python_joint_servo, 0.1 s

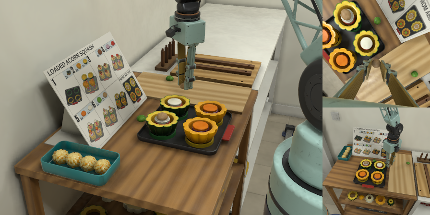R joints 73 43 110 0 27 -96, 246 -700 107, 0 -1 -100, 40 -92 1, 34. Torso joints 228. Base. Camera 424 618 713, -6 -88 -48, -100 7 0
arm.servo_j([1.271, 0.747, 1.919, -0.004, 0.468, -1.675])
arm.gripper.move(0.034)
torso.move(0.228)
base.move(0.000, 0.000, 0.000)

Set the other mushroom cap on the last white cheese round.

arm.servo_j([1.223, 0.714, 1.979, -0.002, 0.451, -1.629])
arm.gripper.move(0.032)
